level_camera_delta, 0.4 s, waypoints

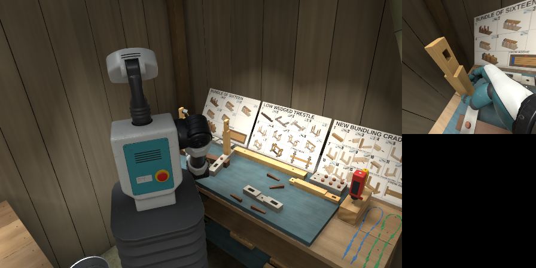R -155 808 1601, -69 58 44, 54 0 84, 26, tips 15 26 124, 25 66 125, 7 67 126, -10 43 56, -22 41 51. Base. Camera 960, -3 47 88, 100 7 0

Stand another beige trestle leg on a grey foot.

R500512500500500500485t503536484i497481493m499481492r500500500l501499501 B500500500
